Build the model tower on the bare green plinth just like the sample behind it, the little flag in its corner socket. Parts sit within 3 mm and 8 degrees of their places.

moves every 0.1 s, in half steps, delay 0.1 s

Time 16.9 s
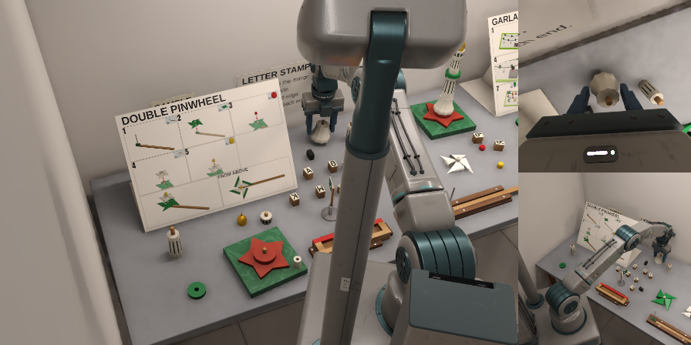C544 R544767571500600501599500517057e562667492

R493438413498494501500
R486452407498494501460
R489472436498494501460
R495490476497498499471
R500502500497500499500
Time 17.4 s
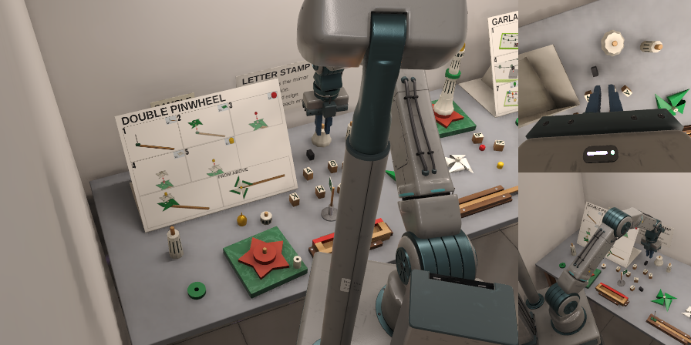C544 R542754552500600501597500522000e562647480

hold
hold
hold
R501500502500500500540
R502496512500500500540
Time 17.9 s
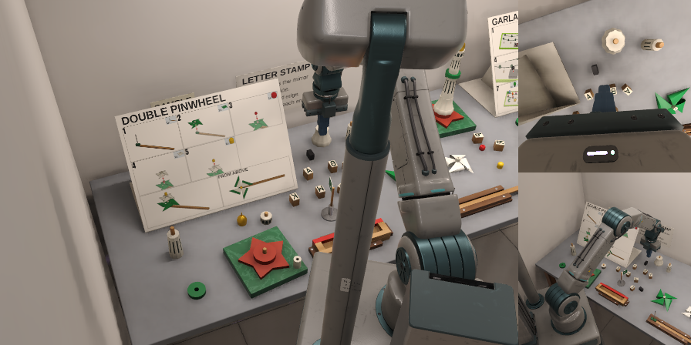C544 R542755552500600500597500522000e562648481

R504494526500500500540
R505510554500504500540
R507528574500508500535
R508532576500510500500
R506524562
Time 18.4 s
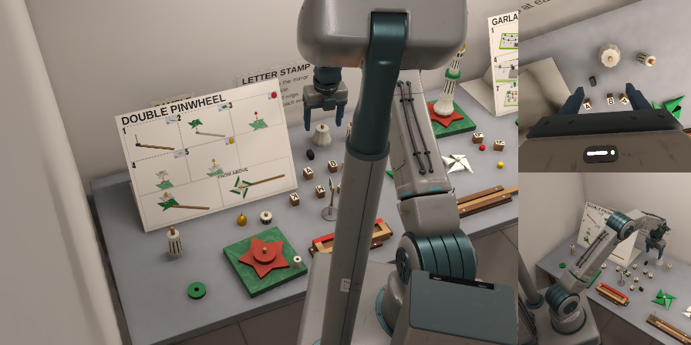C544 R544758565500600500598500518078e562661489

R502512533502504499500
R500504511
hold
hold
R504524509501496502500
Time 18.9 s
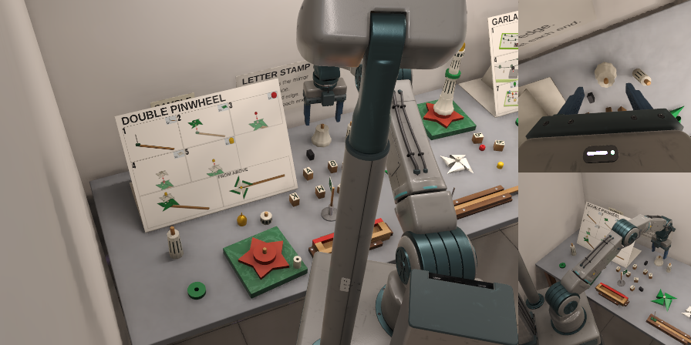C544 R544760571500600500599500516078e561667492

R505550518501492502500
R505570513
R501572504500498500500
R500560500
R500544500
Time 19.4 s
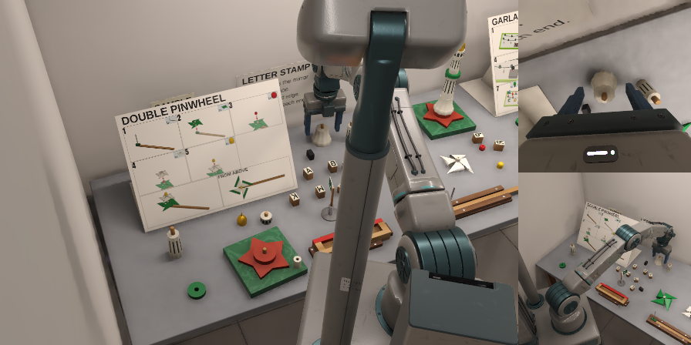C544 R545775573500600500598500519078e561679496

R500522500
hold
R500500500
hold
R500500500500500500460
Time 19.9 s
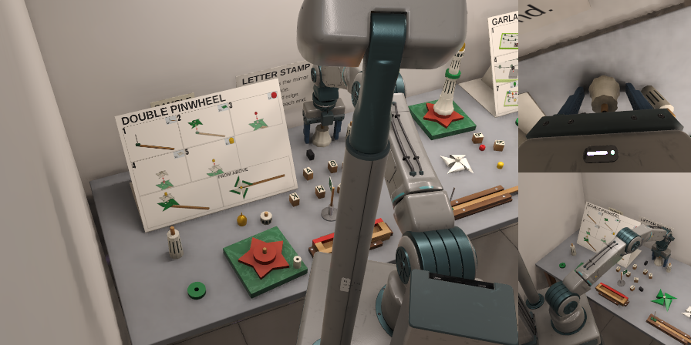C544 R545779574500600500598500519078e561681496

R500498500500500500460
R500498500500500500460
R502500499500500500490
R501496497500500500490
R502480495500500500490
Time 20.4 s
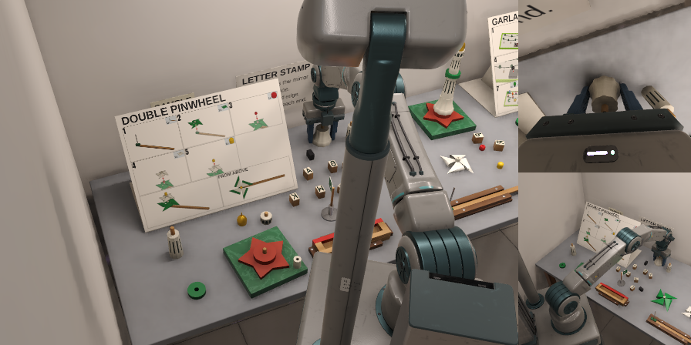C544 R545779573500600500598500519056e561680496

R504462488
R506440472500496500500
R506426455500494500500
R502422437500492500500
R496430422498492501500
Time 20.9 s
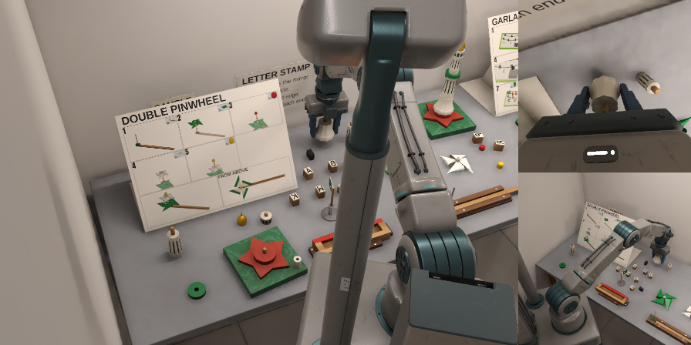C544 R546765566500600501597500522056e563660489

R488444412498490501500
R483456406497490499500
R478468403497488499500
R475476400498488501500
R470484398500488500500
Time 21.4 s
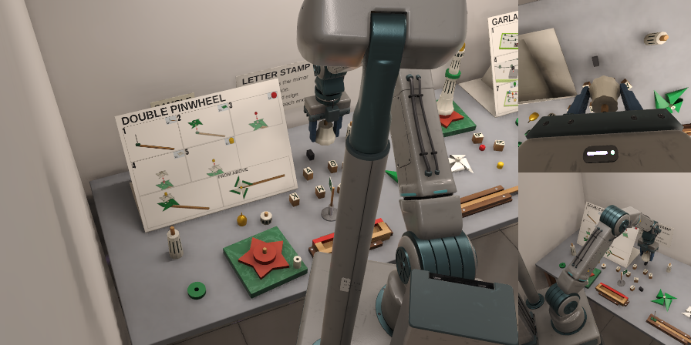C544 R541753542500600500595500532056e563638473

R468492399500488500500
R466498399498488501500
R465502402498490501500
R463504403500490500500
R461508402500490500500
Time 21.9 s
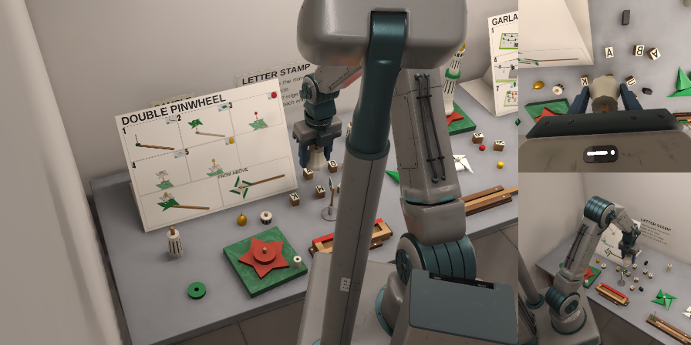C544 R532751515499600500591501542056e559627459

R459512404498492501500
R457512405498494501500
R456514406500496500500
R454516406
R451516410
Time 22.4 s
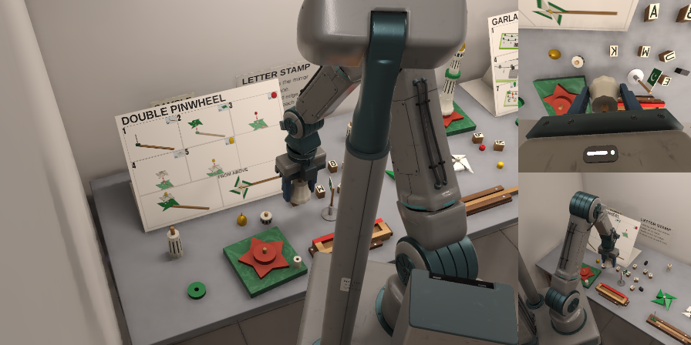C544 R519755489499600501588500547056e551623449

R450516412
R447514415
R445512422
R451508437
R461504455
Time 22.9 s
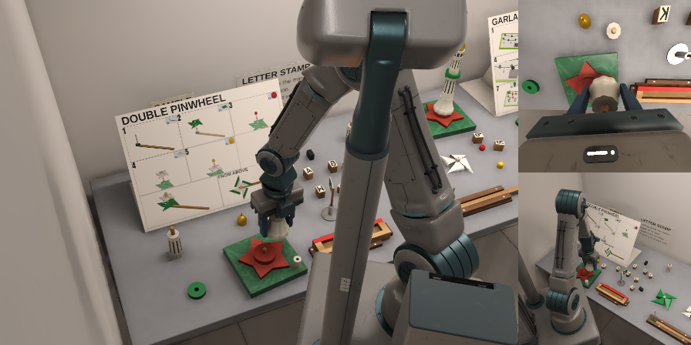C544 R505759466499600501588500548056e540623441

R478502476
R493500492
hold
hold
hold
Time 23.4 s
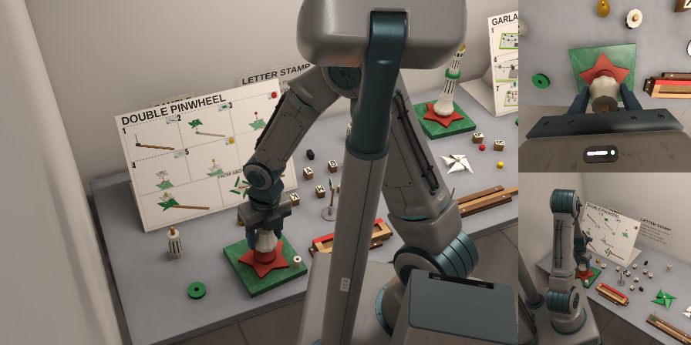C544 R501759462499600500588501547056e538623440

R500516500
R500532500
R500530500
R500522500
R502522499
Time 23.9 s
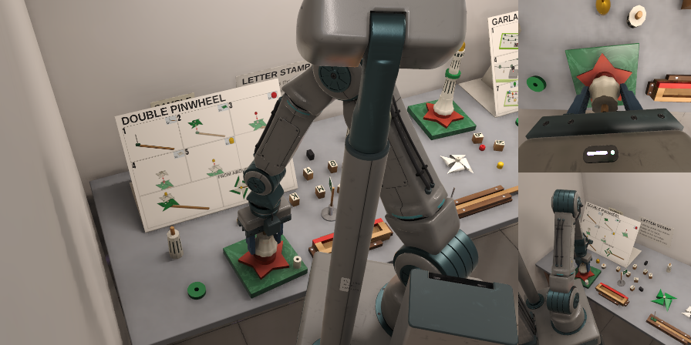C544 R501765462499600500588501547056e534626443

R501524502
R500516500
hold
hold
R500500500500500500522
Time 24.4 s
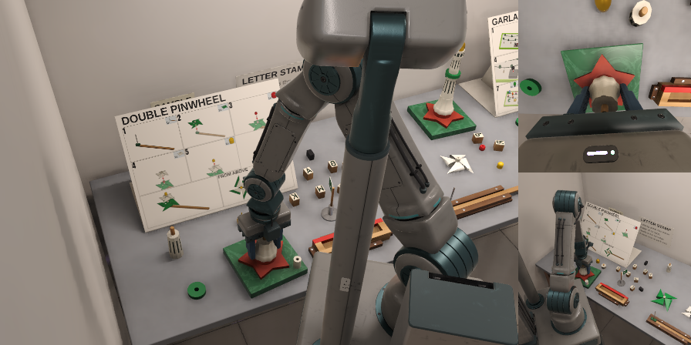C544 R501768462499600500588501547056e532629444

hold
hold
hold
R502488499
R502466499
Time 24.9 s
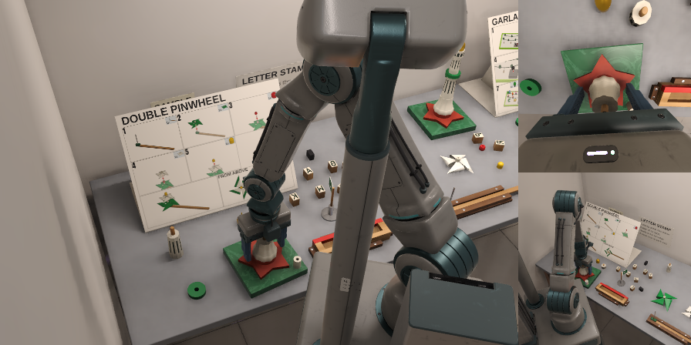C544 R501768462499600500588501547078e532628444

R503440503500504500500
R507420506500510500500
R514410514500514500500
R523410521499516498500
R532424528499516498500
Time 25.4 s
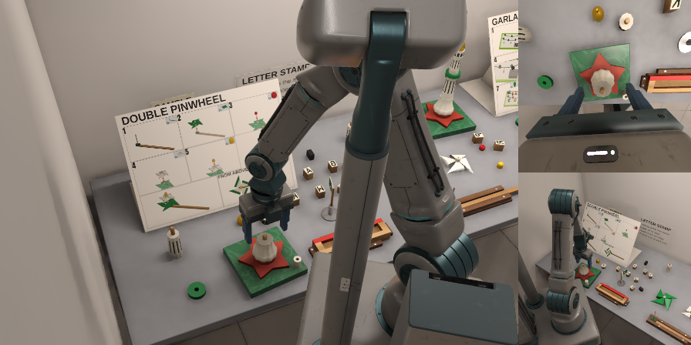C544 R503749464499600501591500540078e547617434

R539442536498516501500
R549462545498516501500
R558480553499516498500
R563500559499518498500
R567516564500520500500
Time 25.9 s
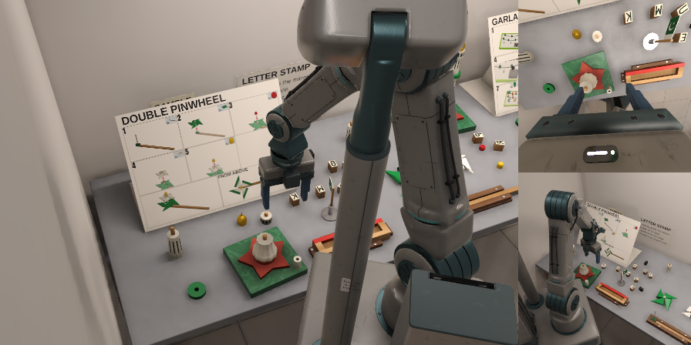C544 R516737476500600500597500526078e557614432

R570526567500520500500
R569534564502518499500
R566538561502518499500
R563538559500516500500
R557532553500512500500
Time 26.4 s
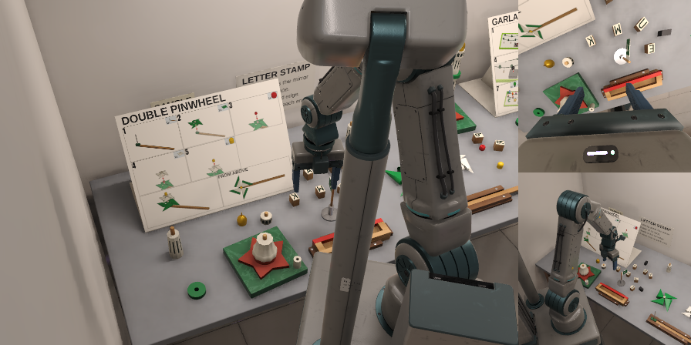C544 R535746493500600500600500508078e559618445

R549522544501510497500
R532512528
R514504514500502500500
hold
hold
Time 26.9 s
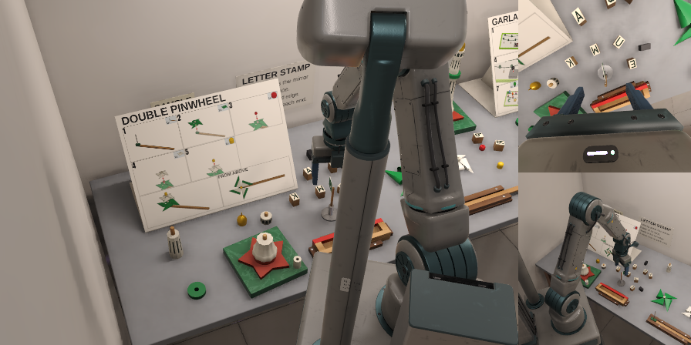C544 R544750501500600499600500502078e561621450

hold
hold
R502526499500492500460
R504552499500486500460
R504566499500490500466
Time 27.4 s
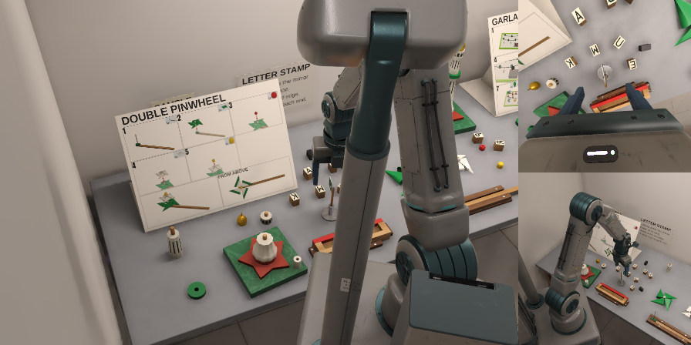C544 R544754501500600500600500506048e560624454

R502566499502496499500
R502556499
R500540500
R500520500
hold
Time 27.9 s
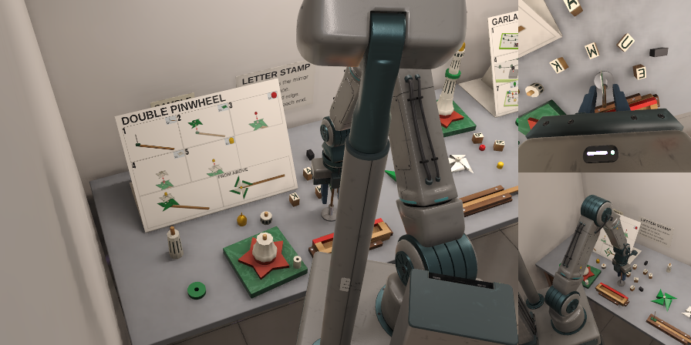C544 R544768501500600500600500509030e557631463

hold
R500498500500500500470
hold
R500500500
hold
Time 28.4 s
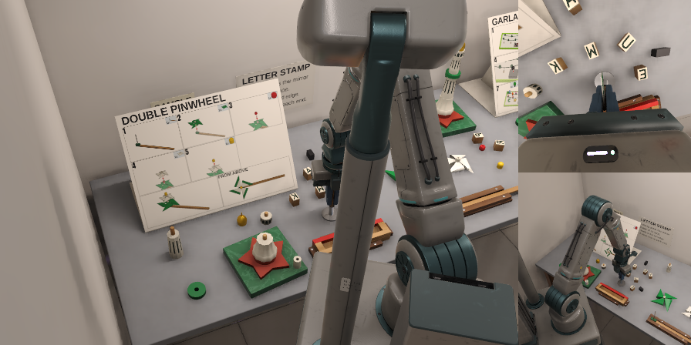C544 R544768501500600500600500509005e557630463

R500496500
R500480500
R500458500
R499436498
R499426496
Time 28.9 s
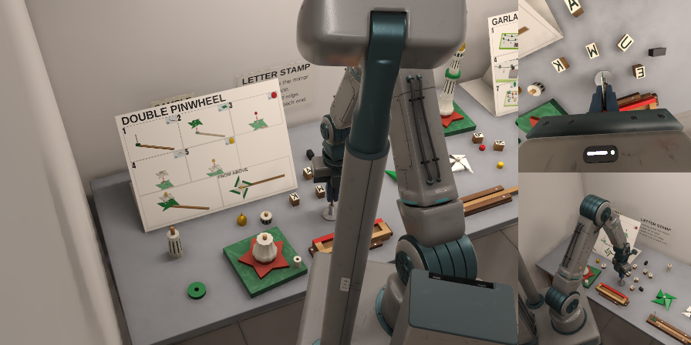C544 R544762501500600500600500509005e559626457

R492444484498502501500
R483470466498508501500
R469488441500530500500
R459494421500554500500
R457496414500566500500
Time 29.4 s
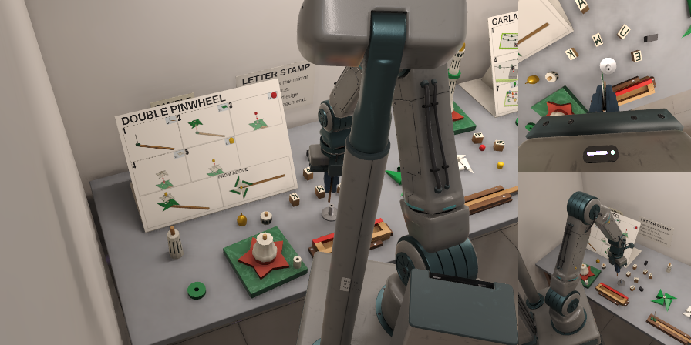C544 R539752491500600500600500494005e557619444

R459500419500570500500
R459502421500572500500
R459504421498574501500
R459504421498570501500
R461504425500564500500
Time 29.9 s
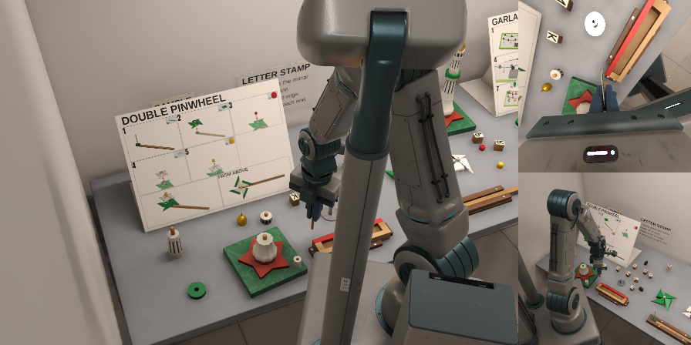C544 R527752470500600500575500433005e549616431

R464502434500552500500
R471502447500536500500
R487502471500518500500
R496500491
hold
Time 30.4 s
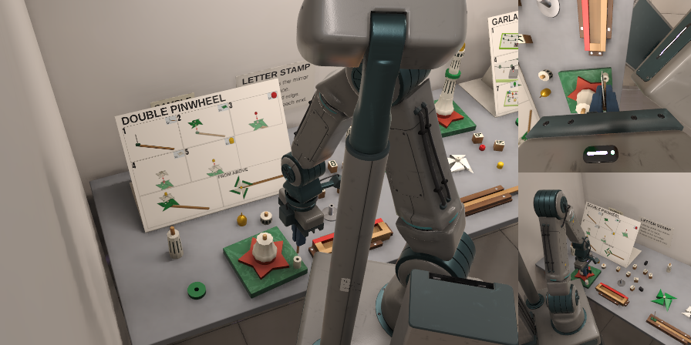C544 R520753456500600500548500412005e545615424

R500500500498500501500
hold
R500500500
R500498500
hold
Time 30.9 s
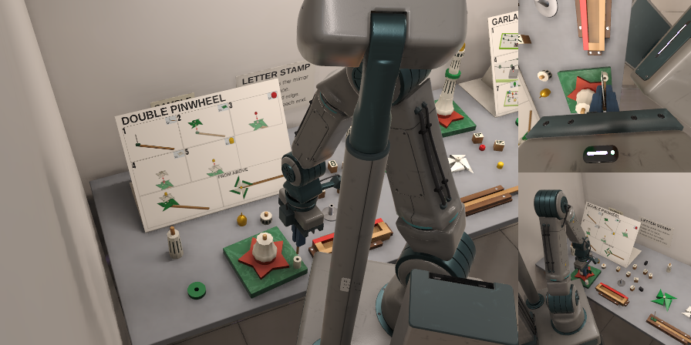C544 R520752456500600499547499412005e546615425

R500498500e512508487
Re522516479
Re530520478
R500500500e529520480
Re522518485
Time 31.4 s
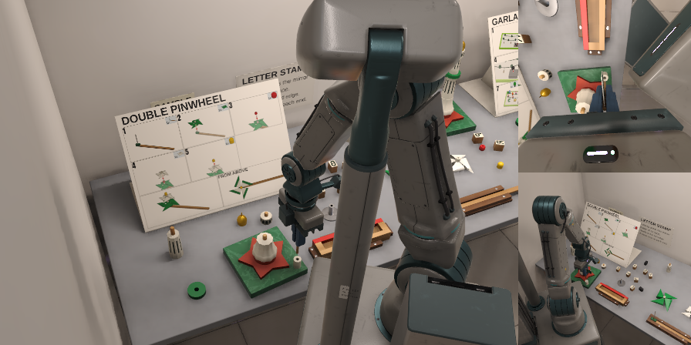C544 R520752456500600500548500412005e551619420

R500502500
Re507506495
hold
hold
R500498500
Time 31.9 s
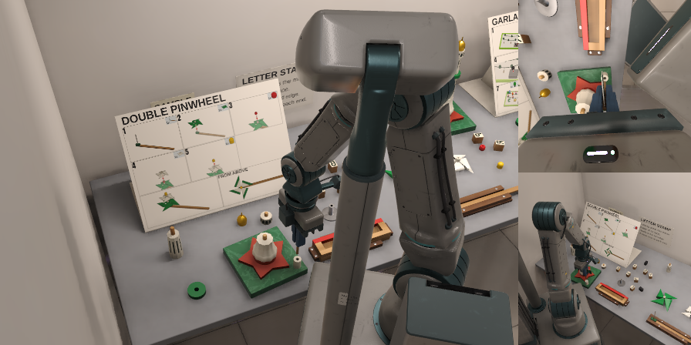C544 R520753456500600500548500412005e553621419

hold
R500502500
R502516499
R504530500
R503528501
R500522500
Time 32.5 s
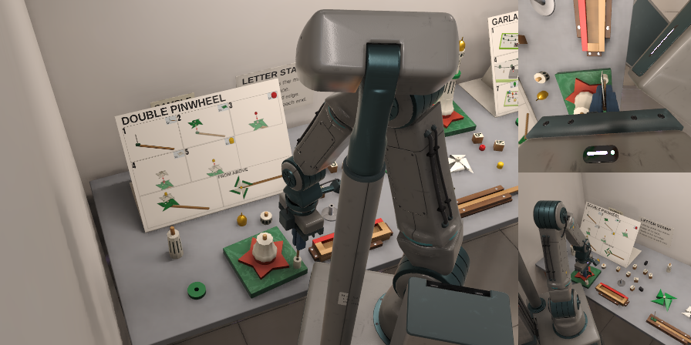C544 R520757456500600499547499412005e549622422

R502522499
R501528502
R500530500
R500528500
R502516499
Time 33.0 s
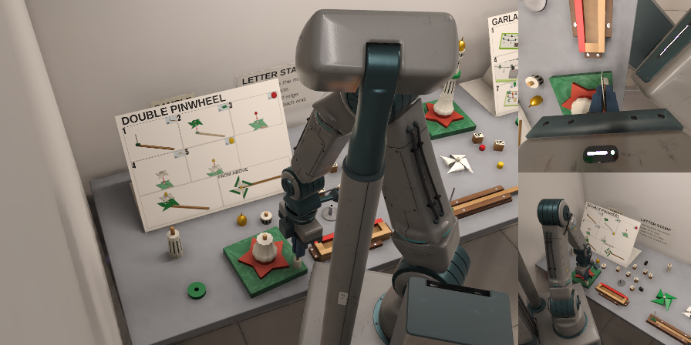C544 R520764456500600499547499412005e543625427

hold
hold
R501504502502500499540
R501504502502500499540
R500504500500500500536
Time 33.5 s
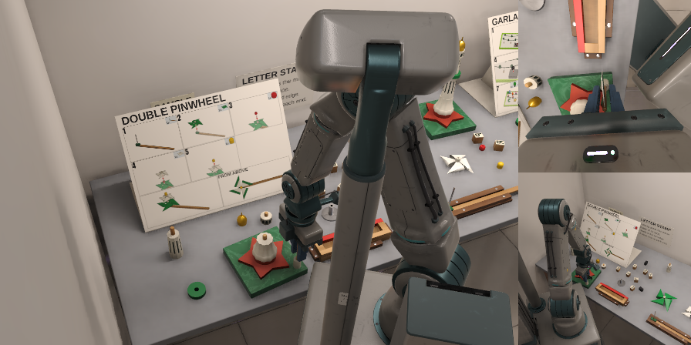C544 R520765456500600500548500412045e542626427

hold
hold
R500498500
R500494500
R500476500500498500500
R498452501500494500500
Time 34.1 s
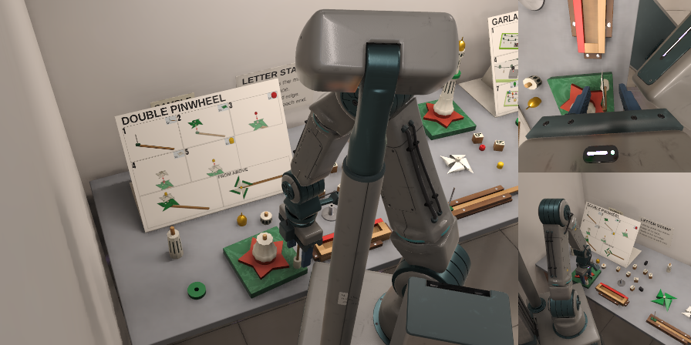C544 R520764456500600500548500412053e544625425

R492428501500482500500
R482414503500472500500
R468412506499464498500
R455420506499462498500
R440438510500460500500
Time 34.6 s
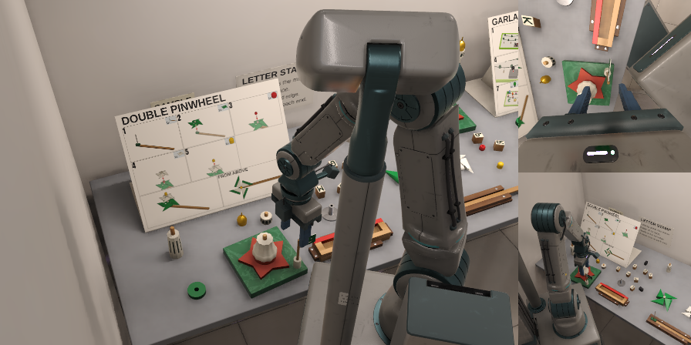C544 R515743457500600500566500425053e559619415

R428456512500458500500
R414478516500454500500
R405492515500450500500
R401506516500448500500
R401518516500448500500
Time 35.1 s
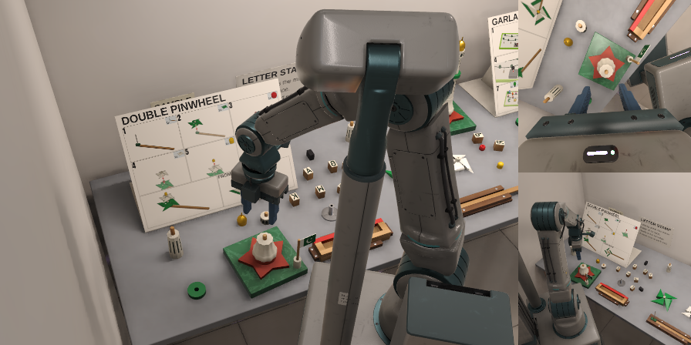C544 R493735461501600500592500460053e547623420

R403528515500448500500
R403532515501450502500
R406534517499452503500
R406536517499454503500
R409536515501460502500
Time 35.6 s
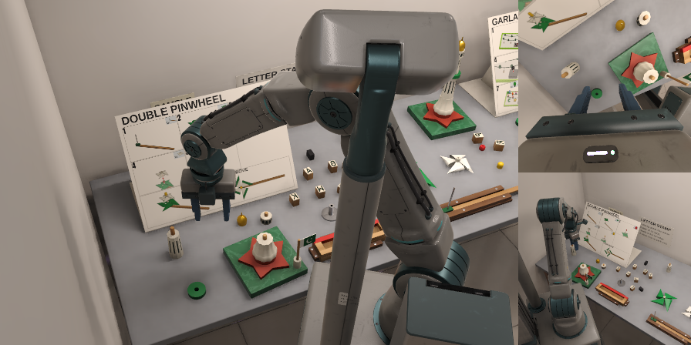C544 R467743466501600500600499506053e527634430

R413532514501466502500
R427522511501474502500
R443514509501482502500
R470506505501490502500
R490502502
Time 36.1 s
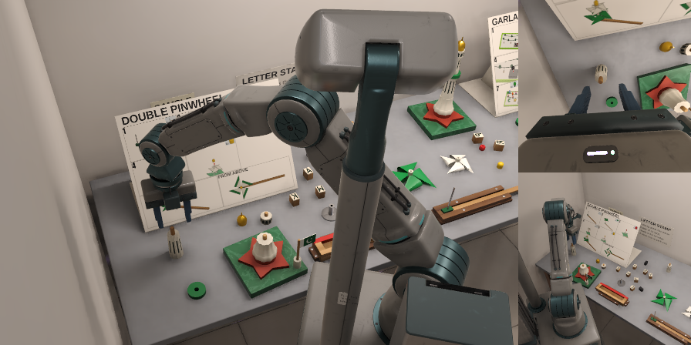C544 R447750469500600500595500531053e515645436

hold
R500500500500500500500
R500500500
hold
R502502499
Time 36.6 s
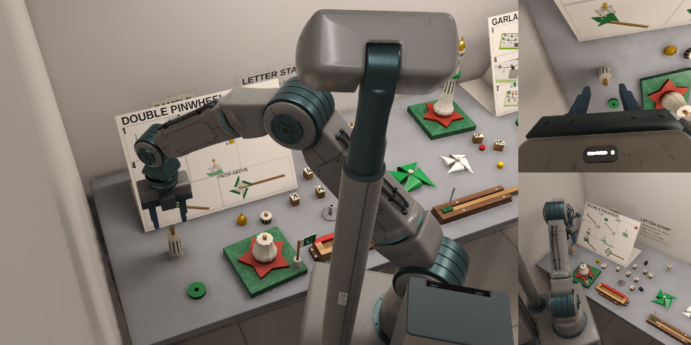C544 R447750469500600500595500532053e515645436

R501520502
R501542504500502500500
R501562504
R501572502
R501568502
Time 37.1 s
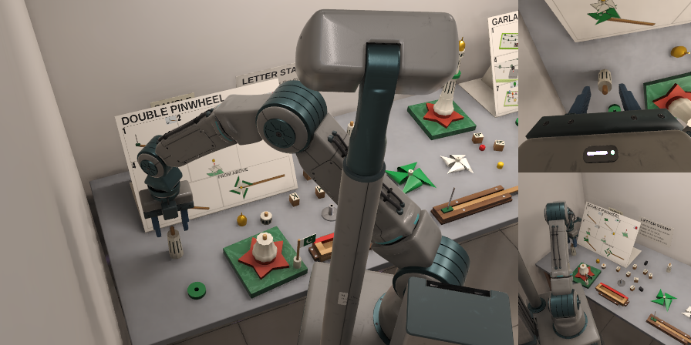C544 R447762470500600500595500531053e511651438

R501558502
R502544499
R502532499
R500516500
hold
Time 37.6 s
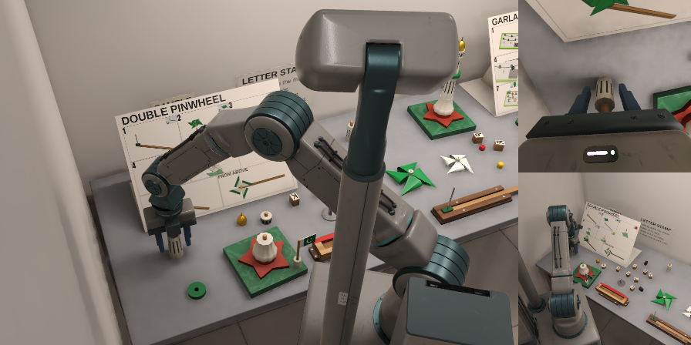C544 R447773470500600500595500531053e507656440

hold
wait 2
R500500500502500499460
R500500500502500499460
R500500500500500500462
hold
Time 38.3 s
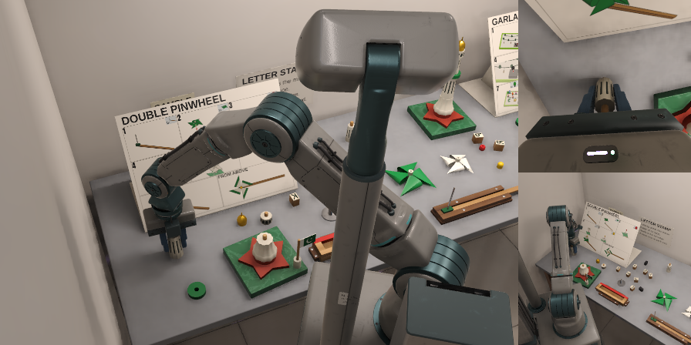C544 R447773470500600501595500531031e507656440

R504488499
R506468498
R520448497
R545436494500496500500
R566434492500492500500
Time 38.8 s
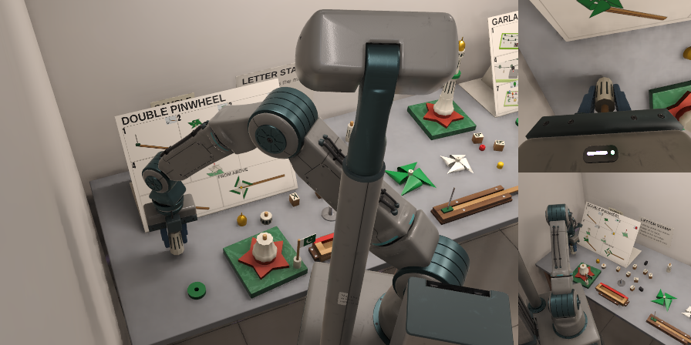C544 R450766469500600500595500531031e513648438

R580436491500492500500
R588442488499492498500
R591448487499490498500
R594452488497490499500
R598456488497490499500
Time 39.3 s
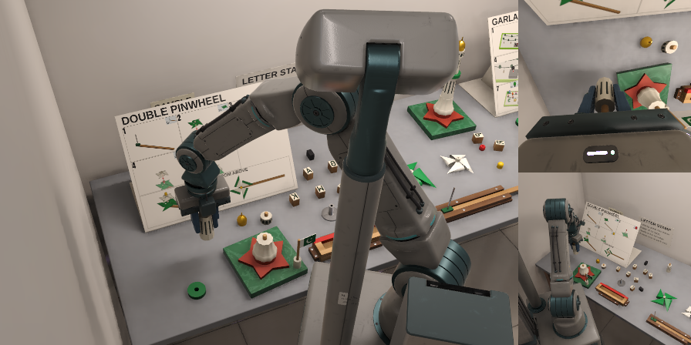C544 R472750466499600501592500539031e533631432

R598462487499490498500
R593468486500490500500
R583474488500492500500
R571484490
R549492494499498498500
